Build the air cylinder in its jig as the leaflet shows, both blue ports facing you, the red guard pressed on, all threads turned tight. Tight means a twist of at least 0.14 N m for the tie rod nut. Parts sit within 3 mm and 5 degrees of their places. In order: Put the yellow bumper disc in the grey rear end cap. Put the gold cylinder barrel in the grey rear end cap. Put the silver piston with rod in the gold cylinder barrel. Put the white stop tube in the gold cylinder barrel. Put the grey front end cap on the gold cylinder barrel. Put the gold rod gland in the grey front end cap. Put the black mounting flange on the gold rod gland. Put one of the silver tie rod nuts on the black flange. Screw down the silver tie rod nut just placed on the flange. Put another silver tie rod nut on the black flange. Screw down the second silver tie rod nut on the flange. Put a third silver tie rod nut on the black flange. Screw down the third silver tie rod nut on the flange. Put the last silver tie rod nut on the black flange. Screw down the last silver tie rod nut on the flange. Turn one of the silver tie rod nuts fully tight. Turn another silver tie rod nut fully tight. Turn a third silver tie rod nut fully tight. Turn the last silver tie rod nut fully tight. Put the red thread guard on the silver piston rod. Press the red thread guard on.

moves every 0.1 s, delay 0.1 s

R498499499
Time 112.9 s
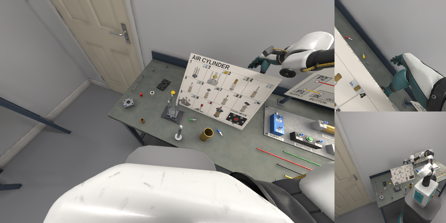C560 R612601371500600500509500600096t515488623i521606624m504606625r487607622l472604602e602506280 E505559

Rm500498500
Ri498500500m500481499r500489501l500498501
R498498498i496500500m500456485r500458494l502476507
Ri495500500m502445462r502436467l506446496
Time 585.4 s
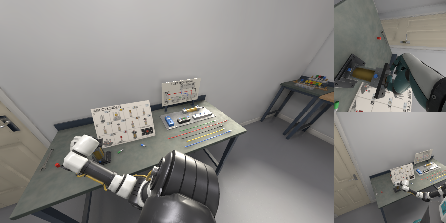C535 R384631360491571570401500488007t517531606i518563608m506544574r490540566l478539560e475628299 E426535

R501502498
R501500499
Rt501499501
hold
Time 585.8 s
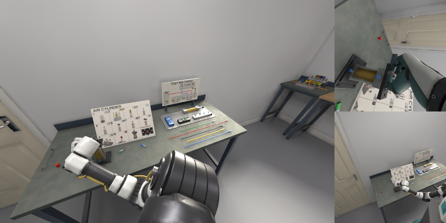C535 R384632360491571570401500488008t518531606i518563608m506544574r490540566l478539560e476628299 E426535

Rt500505500i500495500
hold
Ri500495500
Rt499498500i500495500
Rt500503498i501494497l500500499
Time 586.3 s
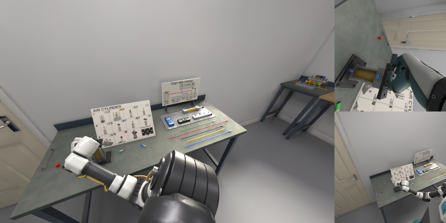C535 R384632360491571570401500488003t518533607i518559609m506544574r490540566l478539560e476628299 E426535

Rt501515491i503485490m500500497r500500497l501500498
Rt504526483i506477481l501500497
Rt503522486i505479484m500500497r500500497
R501499498500504500500t502519489i503481487m500500497r500500497l501501497
R500498498500509500500t502514492i503484490m500500497r500500497
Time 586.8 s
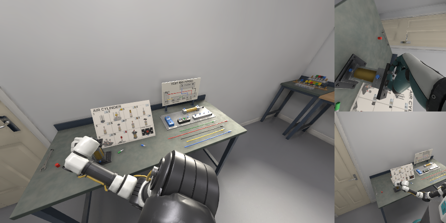C535 R384632360491571570401500488001t518535606i518558608m506544571r490540563l479539557e475628298 E426535

R500498499500514500500t502513493i503486491m500500497r500500497l501500498
R500498499500516500500t502516491i503483489m500500497r500500497l500500498
R500498499500516500500t502513493i503486491m500500497l500500498
R500498499500516500500m500500497r500501497l500500498
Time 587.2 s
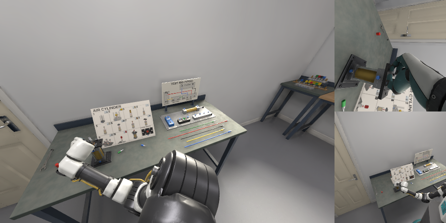C535 R384632360504571570400500506001t518535606i519558608m506544567r491540559l479540554e470627294 E426535

R500498499501516500500m500500497l500501498
R500498499501516500500m500501498
R500498500500516500500
R500498500500516500500m500501499r499501499l500501499
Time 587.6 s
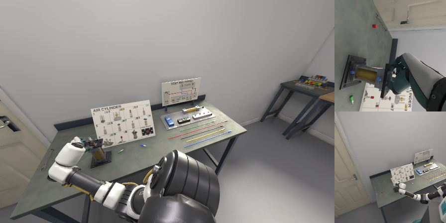C535 R385632360519571568404500528002t518534606i518558608m506544563r491541557l479540552e464624291 E426535

R500498500500516500500
R500498499500516500500
R500498499500516500500i503486492r500502499
R500498499500516500500
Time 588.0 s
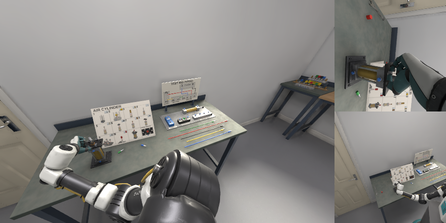C535 R385632360533571562412500548003t518534607i518558608m506545563r490542556l478541551e458620290 E426535

R500498500500516500500
R501498500500515500500
R501498500500515500500t503515491
R501498499500516500500
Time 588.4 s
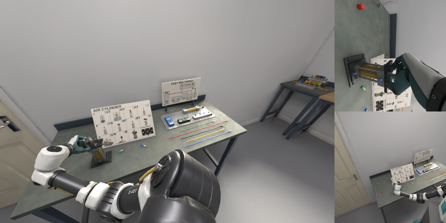C535 R385632360545571555423500564003t517533607i518557607m506545563r490543556l478541551e453617290 E426535

R501498499500513500500
R501498499500507500500
Rt503516490i502488494
hold
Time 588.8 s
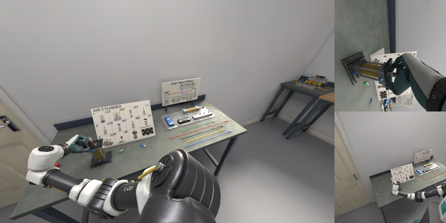C535 R386632360553571546435500576003t517533607i519557607m506545563r490543556l478541551e449612291 E426535

Rt503518489i501487492
R500499499500500500500t501521486i498483488
R500499498
Rt503520487i501484489
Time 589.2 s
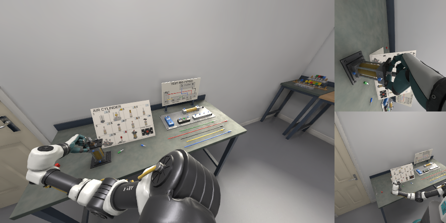C535 R385632360553571546435499576002t518534607i521557608m506545563r490543556l478541551e448612291 E426535

hold
hold
R501498499
hold
hold
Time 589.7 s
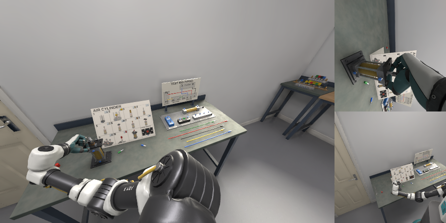C535 R386632360553571547435499576002t518534607i519557608m506545563r490543556l478541551e448612291 E426535

hold
Rt503517490i503487492
R500498498500500500500t501508496i501494497
R499499498t500499500i500501500
R499499498499499500500t500497500i500503500
Rt500495500i499504500
R500499498500500500500
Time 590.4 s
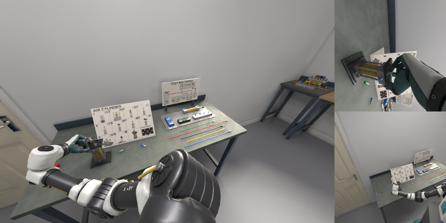C535 R385632360553571546434500575006t518531607i518560608m506545563r490543556l478541551e448612291 E426535

Rt500499500i499503500m500500501r500499501l500500501
Rm500499505r500498504l500499503
Ri500502500m500500506
Rt500501499m500500506r500498506l501498505
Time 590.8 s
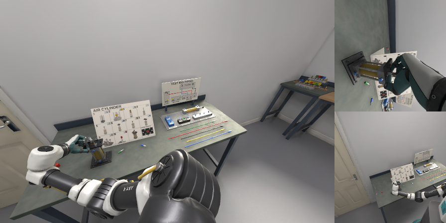C535 R385632360553571546435500576009t518530607i518562608m506544566r490542558l478541553e448612291 E426535

R501498499m500500506r500500504l500499504
Rm500499504r500500503
Rm500499504r500500502l500500503
Rm500500502r500500502l501500502
Rr500500502
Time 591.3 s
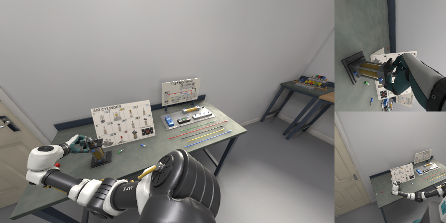C535 R385632360553571546435500576008t518530606i518564608m506543574r490541564l479539559e448612291 E426535

Rr500500502l501500501
Rl500500501
Rr500499501
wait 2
R501498498500493500500
R501498498500486500500
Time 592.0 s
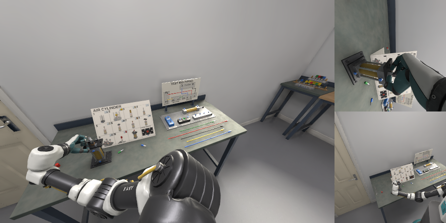C535 R385632360552571548432500574008t518530606i518564608m506544574r490540566l479539560e449612291 E426535

R502498498500482500500
R502498498500481500500
R502498498501481500500
R502498498501482500500
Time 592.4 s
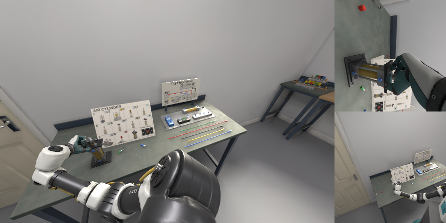C535 R385632360540571558418500557008t518530606i518564608m506544574r490540566l479539560e455618290 E426535

R501498499500482500500
R501498499500481500500
R501498499500481500500
R502499498500482500500
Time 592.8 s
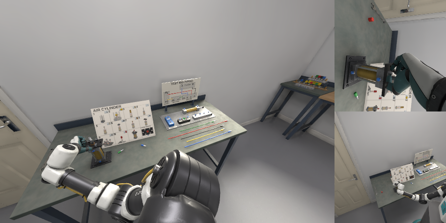C535 R385632360524571567406500534008t518530606i518564608m506544574r490540566l479539560e462623290 E426535

R502498498500482500500
R502498498500482500500
R501498499500481500500
R501498499500482500500
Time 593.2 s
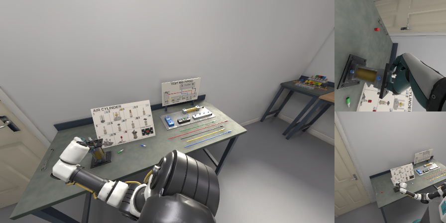C535 R384632360507571570400500510008t518530606i518564608m506544574r490540566l479539560e469626293 E426535

R501498499500489500500
hold
hold
hold
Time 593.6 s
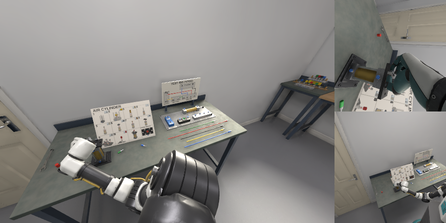C535 R384632360498571571400500496008t518530606i518564608m506544574r490540566l479539560e473628296 E426535

Rt499505500i500495500
hold
Ri501495500
Rt500497500i501495500
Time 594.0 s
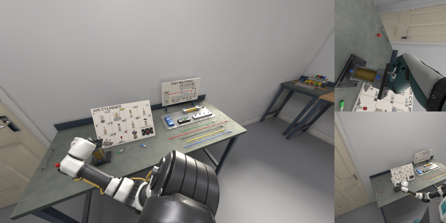C535 R384632360498571571400500497003t517534606i518559608m506544574r490540566l479539560e473627296 E426535

Rt501502498i501495497
Rt502515492i503485490m500500498r500501498l500500498
Rt503525484i505477481m500500497r500500497l501500497
Rt504527482i506476480m500500497
R501498498500503501500t504528480i507474478m500500497r500500497l501501497
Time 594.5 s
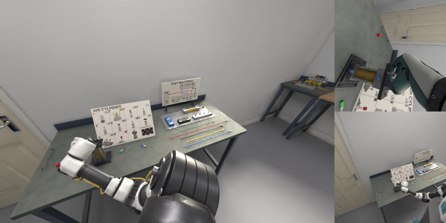C535 R384632360498571571400500497001t518534606i518558608m506544572r490540564l479539558e473627296 E426535

R501498498500508501500m500500497r500500497
R500498498500513500500m500500497l500500498
R500498499500516500500i507473478m500500497r500500497l500500498
R500498499500516500500
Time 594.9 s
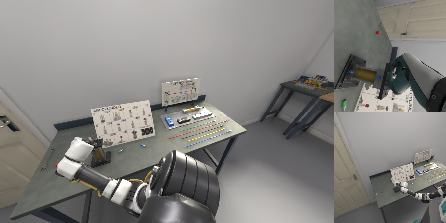C535 R384632360504571570400500506001t517535606i518558608m506544568r490540561l479540555e471627294 E426535

R500498499500516500500m500500497r500501497l500501498
R500498499500516500500
R500498499501516500500t505527479m500500497l500501498
R500498499501514500500m500501498r499501498
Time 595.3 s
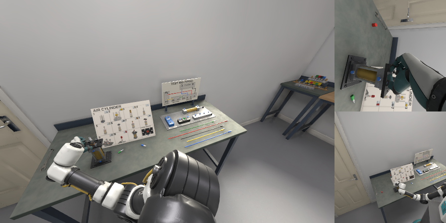C535 R385632360521571567405500530001t517535606i518558608m506544565r491541558l479541553e463624290 E426535

R500498499500510500500
R500498499500507500500
R500498499500505500500r500502499l500501499
R500498499500505500500
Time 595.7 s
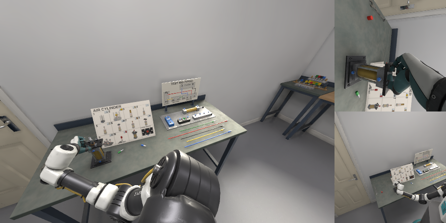C535 R385632360530571564410500543001t517535606i518558608m506545563r490542556l478541551e460622290 E426535

R500498499500505500500
R500498499500505500500
R500498499500506500500
R500498499500506500500
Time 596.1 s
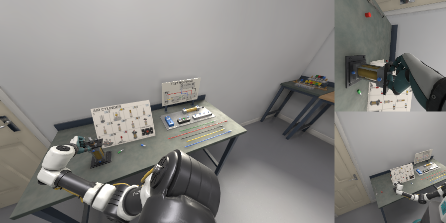C535 R385632360534571562412500548001t517535607i518558608m506545563r490543555l478542551e459621290 E426535

R500498499500506500500
R500498499500505500500
R500498499500505500500
R500498499500508500500
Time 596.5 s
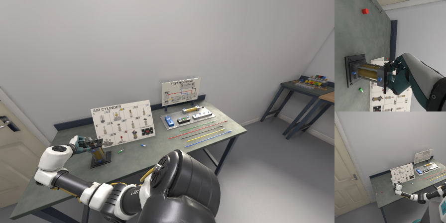C535 R385632360539571559416500555001t517535607i518558608m506545563r490543555l478542551e456619290 E426535

R500498500500512500500
R500498500500515500500
R500498500500516500500
R500498500500516500500
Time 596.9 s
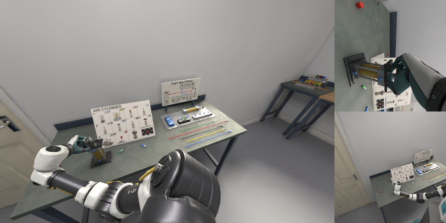C535 R385632360546571553424500565001t517535607i518558608m506545563r490543555l478542551e452616290 E426535

R500498500500516500500
R500498500500513500500
hold
hold
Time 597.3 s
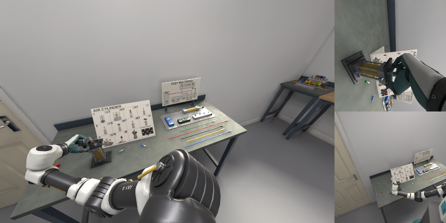C535 R386632360556571543439500579001t517535607i518558608m506545563r490543555l478542551e446610292 E426535

R501498499500501500500
hold
Rt504522484i505478485
R500498499t501508496i501492496
Rt500499500i500501500
Rt500497500i500503500
Rt500496500i499505500
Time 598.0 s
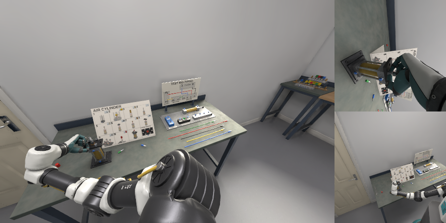C535 R386632360557571542441500580002t517534607i518558608m506545563r490543555l478542551e446609292 E426535

hold
Rt500498499
Ri500501500
hold
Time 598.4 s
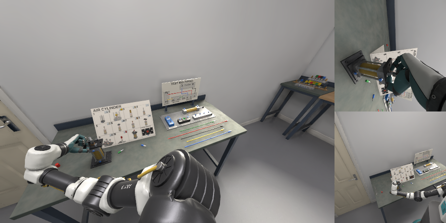C535 R386632360557571542441500581009t517530607i518563608m506545563r490543555l478542551e446609292 E426535

hold
Rt500501500m500499504r500499502l500499501
Rt501501500m500500506r500498506l501498505
Rm500500506r500498505l501497505
Rm500500506r500499507l501498505
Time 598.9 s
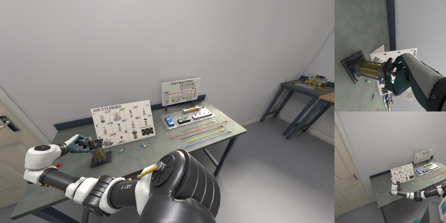C535 R386632360557571542441500581008t517530606i518563608m506544568r490541560l479540555e446609292 E426535

Rm500499505r500499505l500500503
Rr500499503l500500503
Rr500500501
hold
hold
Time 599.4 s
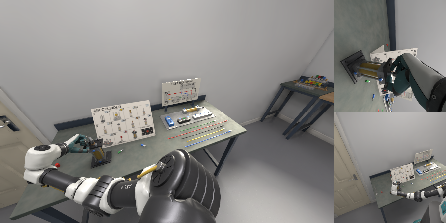C535 R386632360557571542441500581008t518530606i518563608m506543573r490540565l479539559e446609292 E426535

R501491499r500500501
R501483499m500500501l500500501
R501472498500497500500
R502468498500493500500
R503475497500487500500
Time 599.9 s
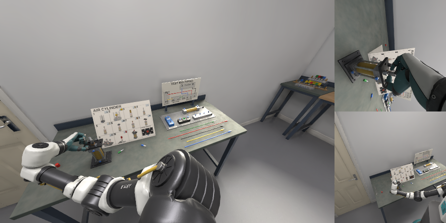C535 R386627360556571542440500580008t518530606i518563608m506543574r490540566l478539559e445608292 E426535

R504488497500483500500
R505497497501480499500
R505499498501480500500
R504499498500480500500
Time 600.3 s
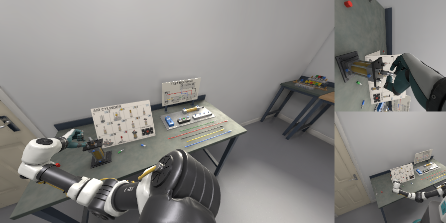C535 R386621359546571553424500565008t518530606i518563608m506543574r490540566l478539559e450614290 E426535

R504499498500480500500
R504499499500480500500
R505499499500480500500
R505498499500480500500
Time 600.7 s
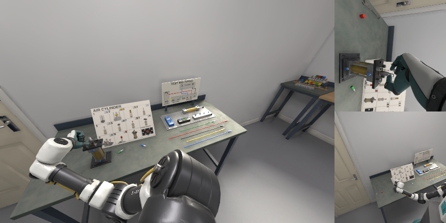C535 R387621360527571565408500539008t518530606i518563608m506543574r490540566l478539559e460622291 E426535

R505499498500479500500
R505499499500480500500
R505499499500480500500
R505499499500480500500
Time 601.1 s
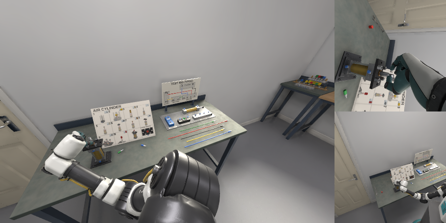C535 R388621360508571570401500511008t518530606i518563608m506543574r490540566l478539559e469626296 E426535

R505499499500479500500
R504499499500480500500
R504499500500480500500
R504499500500480500500
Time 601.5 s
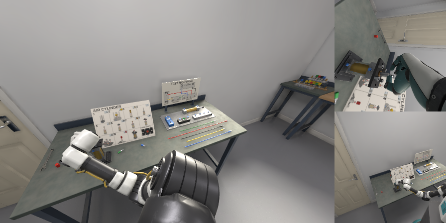C535 R388622360491570570401500487008t518530606i518563608m506543574r490540566l478539559e476627302 E426535

R505499500499480500500
R505499500499480501500
R504498500499479501500
R504499500500479500500
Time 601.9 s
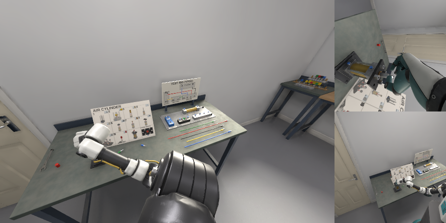C535 R389622360472571565408500460008t518530606i518563608m506543574r490540566l478539559e488625316 E426535

R504499500500479500500
R504499500500480500500
R504499501499480500500
R503499501499480500500
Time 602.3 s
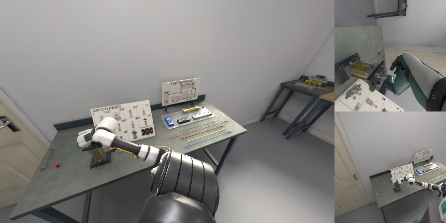C535 R390622360453570553425500433008t518530606i518563608m506543574r490540566l478539559e501615333 E426535

R503499501499479500500
R503500501500479500500
R503499501500479500500
R502499501499480500500
